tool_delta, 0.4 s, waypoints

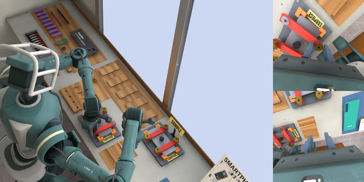R 53 1372 847, 1 100 0, 54 -1 -84, 40. L -136 1499 987, 0 100 0, -50 0 -87, 34. Base. Camera 1545, 4 77 64, 100 -5 0

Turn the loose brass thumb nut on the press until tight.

R500500500 L501501500500500454485
